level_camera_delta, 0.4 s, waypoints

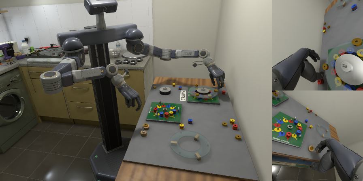R -53 572 919, 0 100 0, 85 0 -53, 44, tips 15 17 124, 24 76 126, 7 76 125, -10 40 66, -21 39 59. L 520 602 1187, 24 97 -4, -27 10 96, 44, tips 15 -17 124, 24 -76 125, 7 -76 125, -10 -40 66, -21 -39 60. Base. Camera 707, -3 45 89, 100 6 0

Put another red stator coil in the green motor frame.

R500500500500500500501t500500500i500500500m500500500r500500499l500500500 L570534540500498494500t500500500i500501501r500500499l500500500 B500500500
